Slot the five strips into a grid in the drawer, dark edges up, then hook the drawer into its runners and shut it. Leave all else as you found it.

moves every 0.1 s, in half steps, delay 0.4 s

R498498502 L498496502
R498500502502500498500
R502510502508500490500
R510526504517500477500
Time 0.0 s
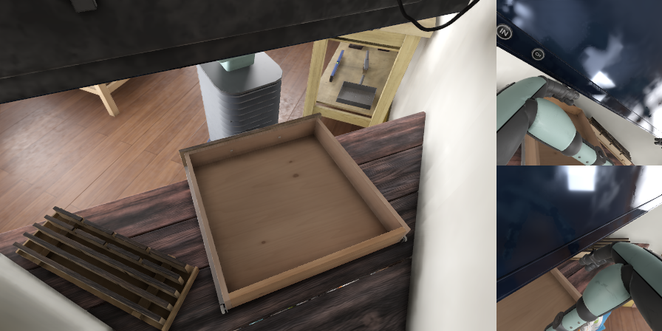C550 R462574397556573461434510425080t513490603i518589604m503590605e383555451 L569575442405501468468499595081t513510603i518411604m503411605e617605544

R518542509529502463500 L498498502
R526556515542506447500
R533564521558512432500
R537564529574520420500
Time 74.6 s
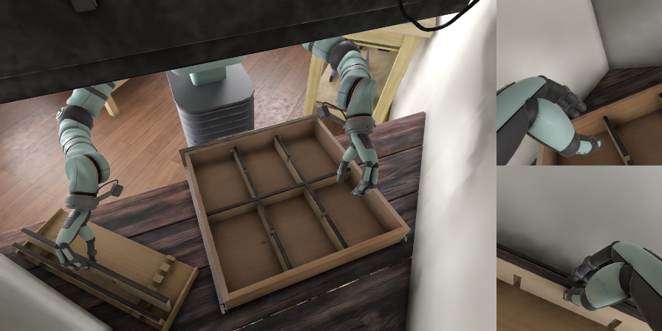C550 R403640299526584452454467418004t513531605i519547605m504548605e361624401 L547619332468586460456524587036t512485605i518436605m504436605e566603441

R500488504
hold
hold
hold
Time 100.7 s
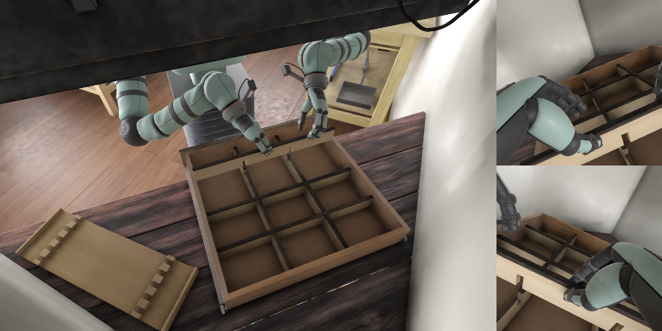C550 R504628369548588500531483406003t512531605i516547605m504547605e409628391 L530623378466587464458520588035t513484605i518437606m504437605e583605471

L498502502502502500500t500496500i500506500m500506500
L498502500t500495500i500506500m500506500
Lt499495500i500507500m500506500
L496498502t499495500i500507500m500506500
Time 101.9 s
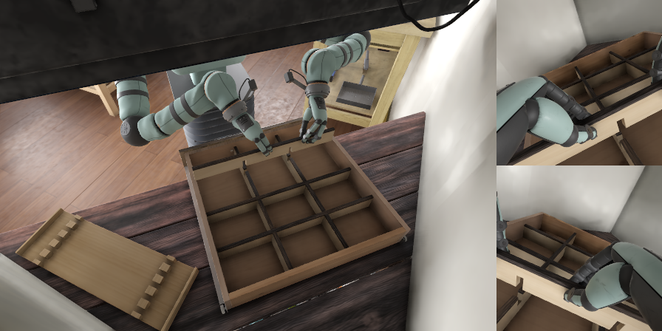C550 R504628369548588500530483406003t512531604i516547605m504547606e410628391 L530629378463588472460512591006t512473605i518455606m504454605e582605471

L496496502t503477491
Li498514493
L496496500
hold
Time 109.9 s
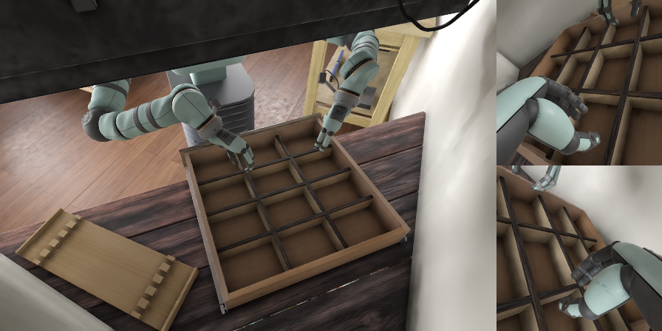C550 R486631357516598493584483448028t513519605i517560606m503559606e391616384 L541631377482598508539499592027t513481604i518440605m503441605e581598464

R468500487474476515500 L514498504485526478500
R470500487474478513500 L512498504483524478500
R470500487474478513500 L512498504481522477500
R470502487472478513500 L512500504477520477500
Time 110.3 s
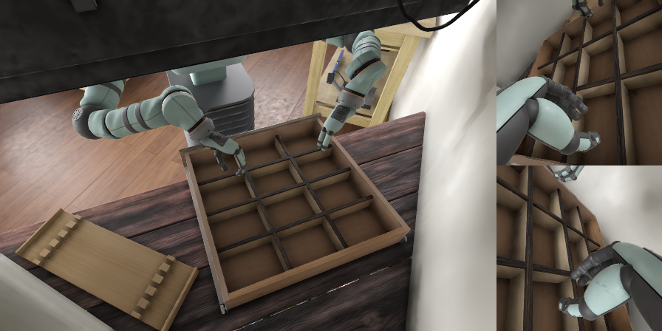C550 R480631353507598479594486468028t513519605i517560606m503559606e387613384 L545631377498600506559496580027t513481604i518440605m503441605e580598461

R470502487472480511500 L512500506475518479500
R470502487472480511500 L514500506475516479500
R470502487470480511500 L512500504473516477500
R470502487470480509500 L512502504473516479500
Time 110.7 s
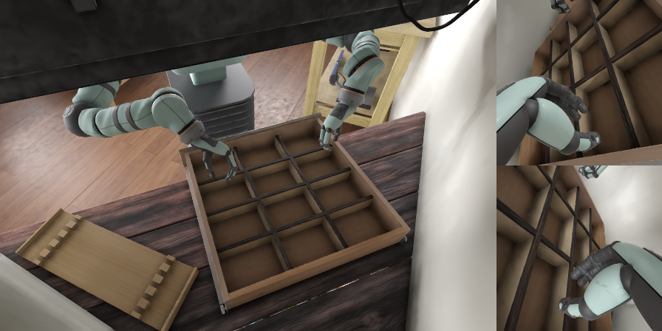C550 R473631349503592461599492487028t513519605i517560606m503559606e381611384 L549631376515598491572495569027t513481604i518440605m503441605e581599463

R468502487472480509500 L514502506475516479500
R470502487472482511500 L514502506475516479500
R472502489474484511500 L512502504473516479500
R476502491478486509500 L512502504473516479500
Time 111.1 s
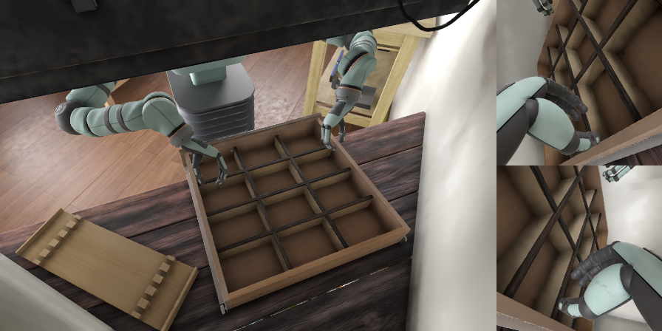C550 R466632345503581442600499504028t513519605i517560606m503559606e374612387 L552632376529591470580495560027t513481604i518440605m503441605e583602469

R484498492486490504500 L512502506477514481500
R490498496492494502500 L512502504481510483500
L508502502486508488500
R498498502 L504500502492506492500
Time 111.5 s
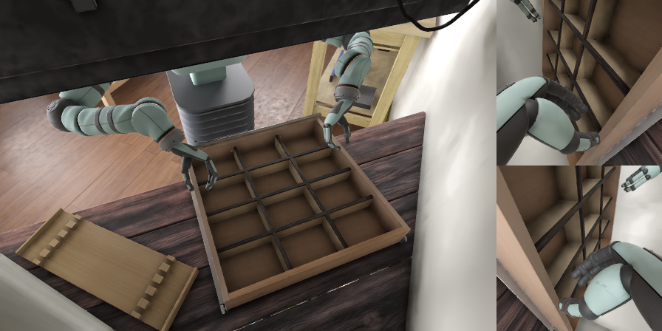C550 R460632342507569428598508517028t513519605i517560606m503559606e367612390 L556632376537577449586492551027t513481604i518440605m503441605e584605476

L500498502496502496500
hold
hold
hold
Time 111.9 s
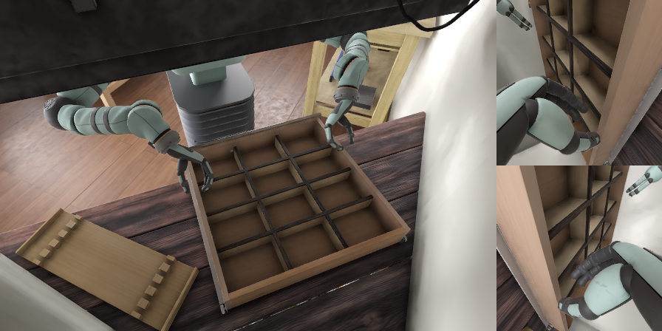C550 R459633341509565424597511520028t513519605i517560606m503559606e365611391 L558633376541566436589489545027t513481604i518440605m503441605e584608481

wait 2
R500498502
hold
R500496502
R500496502
hold
R498500502 L500498502
R498508502498498500500 L500508504
R500518502 L500518504498500500500
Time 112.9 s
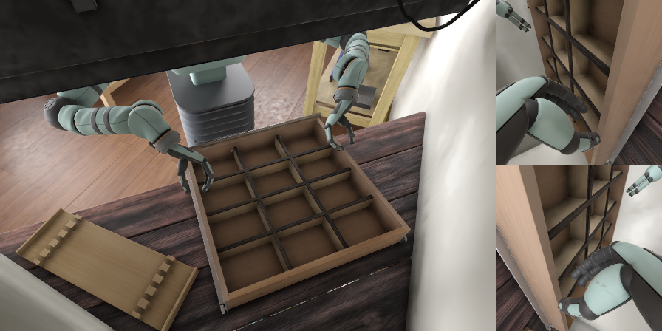C550 R459633341508565424597511520028t513519605i517560606m503559606e365611391 L558633376541565436589488545027t513481604i518440605m503441605e584609482

R500526502498500500500 L500526502
R498530504 L500530502
R498532502 L500532502e490528500
R500532502 L498530502
R500526502 L498526502
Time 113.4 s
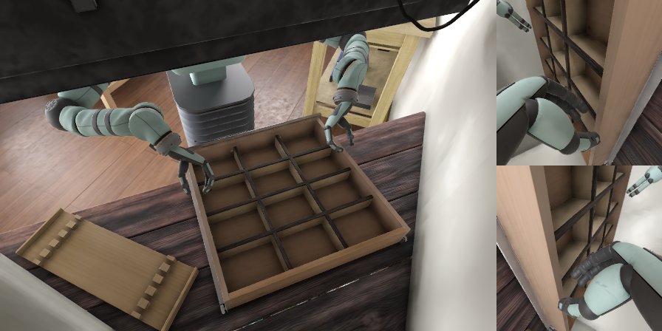C550 R459635341509564424597511521028t513519605i517560606m503559606e365613392 L559635376541564435589489545027t513481604i518440605m503441605e583610483

R498520502 L498520502
R498510502 L498510502
hold
hold
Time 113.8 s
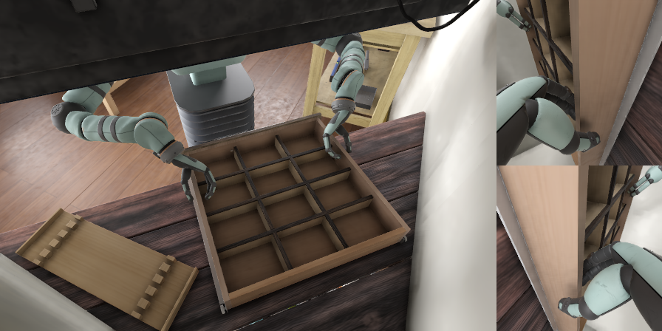C550 R459643341509564423597511521028t513519605i517560606m503559606e365617394 L559643376541564435589489545027t513481604i518440605m503441605e582615484

Rt500504500i500496500m500496500 Lt500497500i500502500m500502500
Rt500506500i500494500m500494500 Lt500495500i500505500m500504500
Lt500495500
Rt500505500i500494500m500494500 Lt500495500i500505500m500504500
Rt500504500i500494500m500494500 Lt500496500i500505500m500504500
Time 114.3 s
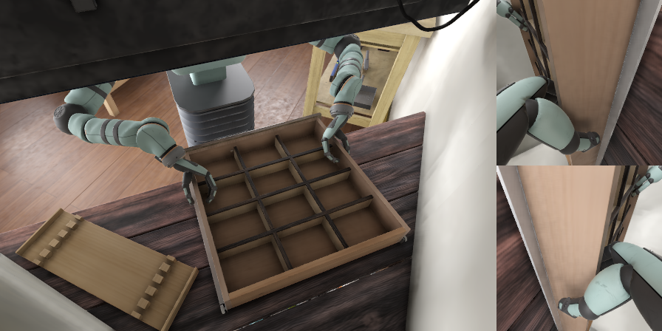C550 R459646341509564423597511521028t513519605i517560606m503559606e365619394 L559646376541564435589489545027t513481604i518440605m503441605e581617484

Rt500504500i500494500m500494500 Lt500496500i500505500m500504500
Rt500505500i500494500m500494500 Lt500496500i500505500m500504500
Rt500500499i500495500m500498499 Lt500496500i500505500m500504500
Rt501512496i500491497m500495497 Lt500501500i500502500m500504500
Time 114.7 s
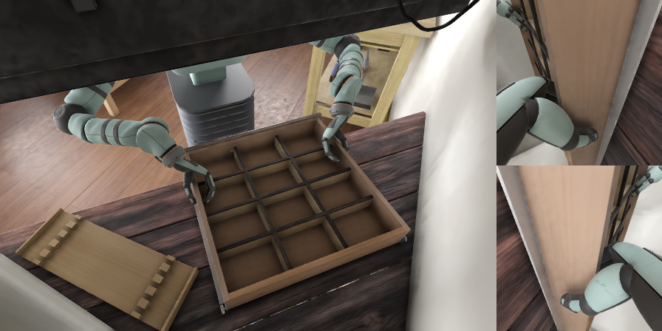C550 R459646341509564423597511521015t513525605i517553606m503553606e365619394 L559646376541564435589489545017t513475604i518446605m503445605e581617484

Rt503524489i499484492m501491494 Lt500499499m500501500
Rt504533483i499479488m501488493 Lt501487496i499509497m500503499
Rt504531484m501489494 Lt503474489i499516493m500506496
Rm500489495 L500496502t504467483i498522489m501510495
